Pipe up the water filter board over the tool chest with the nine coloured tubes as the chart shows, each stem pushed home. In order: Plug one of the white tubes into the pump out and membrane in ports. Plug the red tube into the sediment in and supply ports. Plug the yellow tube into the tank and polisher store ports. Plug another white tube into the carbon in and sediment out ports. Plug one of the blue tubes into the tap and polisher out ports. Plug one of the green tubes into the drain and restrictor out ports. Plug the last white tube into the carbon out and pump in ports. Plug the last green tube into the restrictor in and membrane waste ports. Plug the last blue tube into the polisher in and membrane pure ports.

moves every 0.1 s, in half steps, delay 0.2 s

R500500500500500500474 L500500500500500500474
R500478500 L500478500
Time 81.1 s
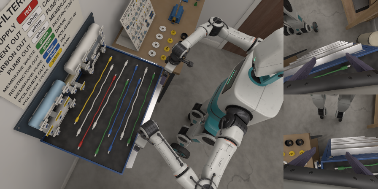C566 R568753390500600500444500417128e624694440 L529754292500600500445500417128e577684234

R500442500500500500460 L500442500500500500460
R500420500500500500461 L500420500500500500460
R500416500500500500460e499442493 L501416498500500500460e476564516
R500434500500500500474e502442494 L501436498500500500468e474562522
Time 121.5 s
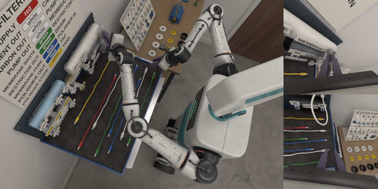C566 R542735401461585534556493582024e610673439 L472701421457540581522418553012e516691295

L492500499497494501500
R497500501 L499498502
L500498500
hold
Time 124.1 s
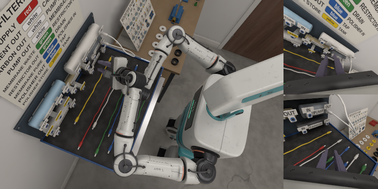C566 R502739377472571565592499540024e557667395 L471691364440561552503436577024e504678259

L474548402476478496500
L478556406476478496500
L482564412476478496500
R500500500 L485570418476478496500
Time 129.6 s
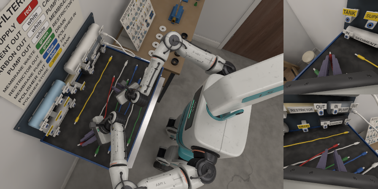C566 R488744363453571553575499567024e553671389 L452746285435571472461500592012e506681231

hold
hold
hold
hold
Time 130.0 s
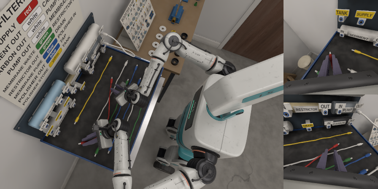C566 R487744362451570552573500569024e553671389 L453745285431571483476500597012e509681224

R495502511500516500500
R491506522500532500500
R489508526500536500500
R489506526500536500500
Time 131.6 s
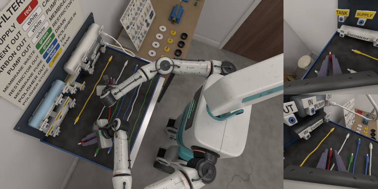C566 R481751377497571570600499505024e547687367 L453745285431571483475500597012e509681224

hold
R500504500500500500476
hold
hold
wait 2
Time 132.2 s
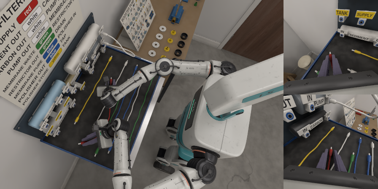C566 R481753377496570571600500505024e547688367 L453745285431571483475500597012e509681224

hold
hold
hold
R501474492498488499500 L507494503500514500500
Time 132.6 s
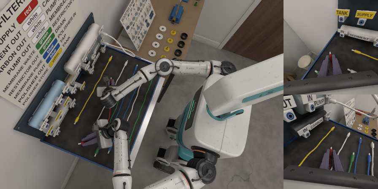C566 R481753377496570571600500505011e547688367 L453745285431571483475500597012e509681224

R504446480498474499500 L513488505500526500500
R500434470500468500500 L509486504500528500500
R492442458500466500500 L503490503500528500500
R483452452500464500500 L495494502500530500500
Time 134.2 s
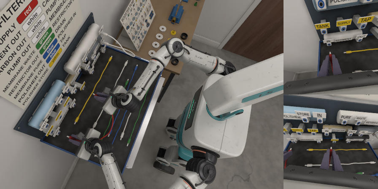C566 R467718337439571534548500587011e552663375 L437741290434571526536499593012e518681207

R496494490499492502500 L492500503500500500500
hold
hold
L501500498
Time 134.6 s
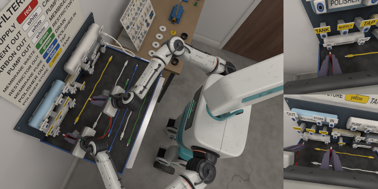C566 R465715331434570525536500593011e553662376 L433741292434571526536500593012e516681211

hold
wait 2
L485500505
L472500510
L474502511
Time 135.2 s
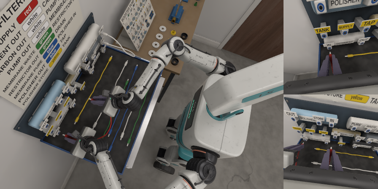C566 R465715331434570525536500593011e553662376 L433741292434571526536500593012e516680211

L482500506
L490500504
L491500505
L493500501
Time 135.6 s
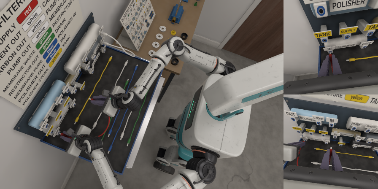C566 R465715332434570525536500593011e553662376 L428741294434571526536500593012e514680214

hold
hold
L485498505500500504500
R499500502 L474494511501502507500
L463492515503502508500
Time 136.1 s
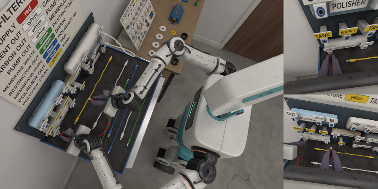C566 R465715331434570525536500593011e553662376 L428741294435571526536500593012e513680215

L456488516505502509500
L454488518504502510500
hold
L475492509503500508500
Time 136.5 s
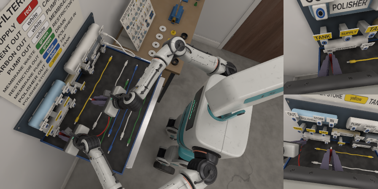C566 R466714331433570526536500593011e553662376 L425741295435571526537500593012e512681217

L490496504500498504500
L495498502501498503500
L499500502502498501500
hold
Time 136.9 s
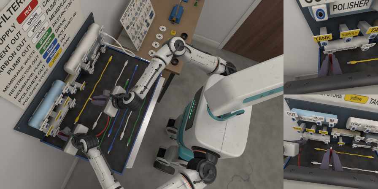C566 R465714332434570526536500593011e553662376 L425741295435571526537500593012e512681218

hold
L499500502500500500512
hold
L499500502
hold
R499500497497500501500 L503496497
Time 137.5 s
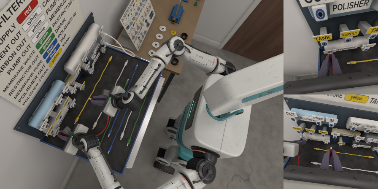C566 R465715332434570526536500593011e553662376 L425741295434571525536500593012e512681217

R495500485485500505500 L526478489
R493498475472500510500 L549458481
R493496471467500512500e502506531 L565448475e535478452
R491498470467500512500 L574448473
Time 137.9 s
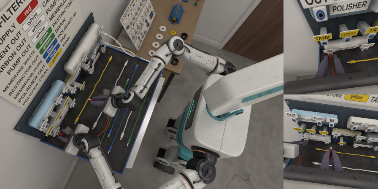C566 R465715330433571522536505593011e553663377 L427739294434571525536500593024e513680215

R490500468467498512500 L580456469499498497500
R490500468466498514500 L586468466500496496500
R491498470466500514500 L590484466499496493500
R491498470466500514500 L591500464496494488500
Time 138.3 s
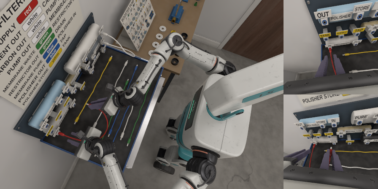C566 R463714324426567504534532589011e553666384 L443728288434571525536500593024e521677204

R491500470467500512500 L589516463496490483500
R491500470467500512500 L589526463494488482500
R489498469466500514500 L591530464494488482500e524504480
R487500469466500514500 L591530464495490481500e526502480
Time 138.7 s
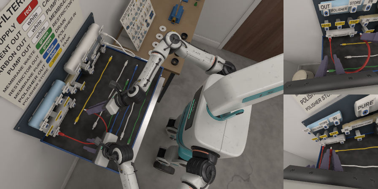C566 R461714317420558488530557577011e553672390 L463727280438576521531499595024e529679195

R471508466469498511500 L591530464495490481500
R451516467475498509500 L584528466494490482500
R437524474486500507500 L550518478496492488500
R430528486 L516508492
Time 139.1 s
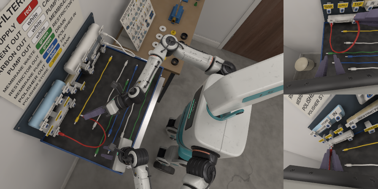C566 R457715310415546475523577560011e552682392 L483733272447584513523499597024e535681190

R435526499
R449518509500500500500
R473508508
hold
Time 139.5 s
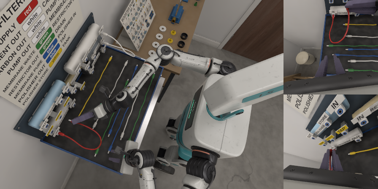C566 R442720306414542472521581555011e549689383 L489735269451587510519499598024e537682189

R500500500
hold
hold
hold
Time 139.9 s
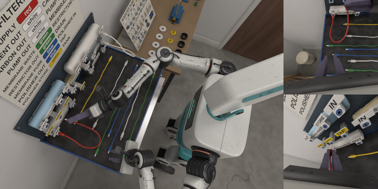C566 R439721307414542472521581555011e548690381 L489735269451587510519499598024e537682189

R485498505
R472496510e496490483
R474498511 L500500500
R484500508
R490500504
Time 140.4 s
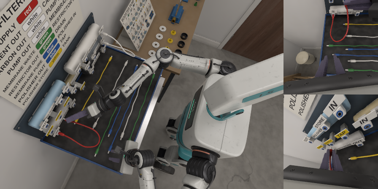C566 R435721308414542472521581555011e548689380 L489735269451587510519499598024e537682189

R490500502
R493500501
hold
hold
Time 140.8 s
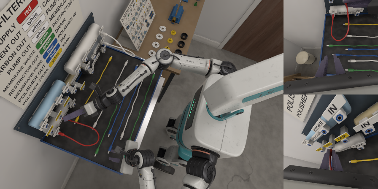C566 R433721310414542472521581555011e548688378 L490735270451587510519499598024e537682189

R484504517501504503500
R470510535501506503500
R457514551501510503500
R447518565502514501500
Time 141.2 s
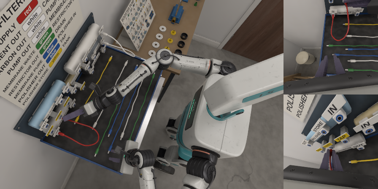C566 R432721310413541472521581555011e548689378 L490735269451587510519499598024e537682189

R445518568
R453516565
R469510543504512500500 L491506507
R488502519504508500500
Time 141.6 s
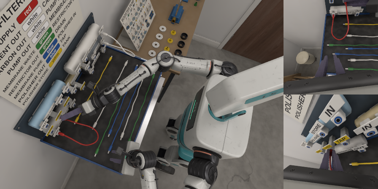C566 R430721311414540469519582554011e547690376 L491735269451586510519499598024e537682189

R496498505504506500500 L494502504
R500496500503504499500
hold
hold
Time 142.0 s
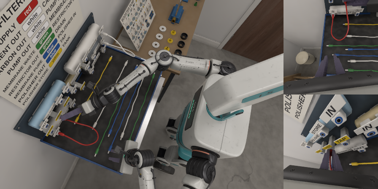C566 R430721311414541471520581554011e547689377 L489736270451587510519499598024e536682189

R500496500500500500513 L501500498
hold
hold
R502500501 L501500503
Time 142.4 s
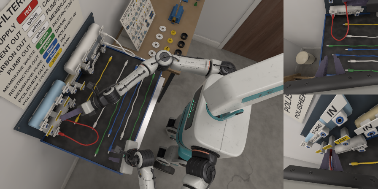C566 R430721311414542471521581555011e547689376 L489735270451587510519499598024e537682189

R506500502 L499500502
R536488508
R567474515
R591466516e520472576
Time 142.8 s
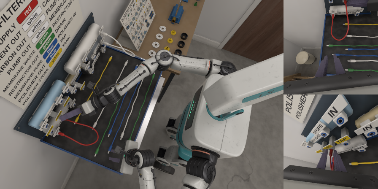C566 R431721311414542471521581555024e547689377 L489735270451587510519499598024e537682189

R600468514501502498500e526468572 L501500507499498502500
R599478528506504496500 L498504536500486506500
R588490548510508491500 L495510569497474512500
R562508576515516485500 L493510584497470518500
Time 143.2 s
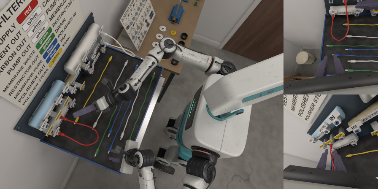C566 R449714314414542472521581555024e552684393 L489735270451586510519499598024e536682190

R537522598519520480500 L491510583500470520500
R526530604522522479500 L482512584500472520500e426468651
R521532606522522479500 L470512587499472517500e444480654
R518532607522522479500 L457512586500474515500
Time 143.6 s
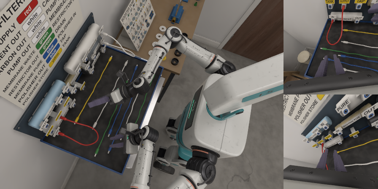C566 R463715329416552486535572560024e558677403 L488737287440580497497502600024e515671216

R518530607522524479500 L445512581502478512505
R519530605522524479500e510480506 L430512568501484509500
R518530603522522479500 L421512560500488506508
R517530605522522479500 L415512553501492503500
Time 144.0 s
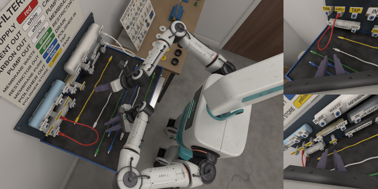C566 R468722353425565510555555563024e562673408 L479740305433573484477501597024e506670247

R519530605522524479500 L411512547502496501509
R519528605522524479500 L406510543502496501500
R520530604522522479500 L412510539e502518546
R519530605522522479500 L446506525502500501500
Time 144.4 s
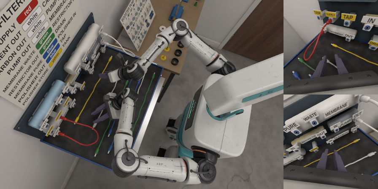C566 R472728376440573533573534559024e563671409 L460743318433571478469501595035e505674260

R518530603521522481500e492506492 L482500508
R519528601523522481500e489508489
R518524596520520482500e486514488
R510516558514514488500
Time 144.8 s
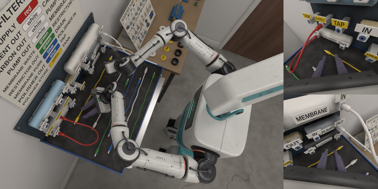C566 R476735400459574554586512549024e563672408 L448745323433571477467500594035e505677267

R503506519
hold
hold
hold
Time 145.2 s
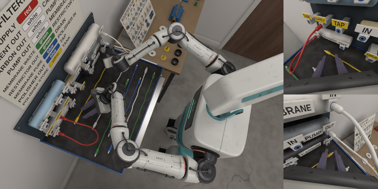C566 R479739413472571565592500540024e561675407 L448745323433571477468500595035e505677267

L477508488500486500500
L457514473500474500500
L451518471498470499500
L455518473500472500500
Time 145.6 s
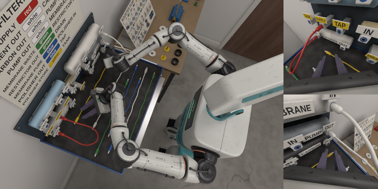C566 R479738413472571565592500540024e561674407 L446745322434571475463499593035e505678268

L472530484500484500500
L492538494
L500526500
hold
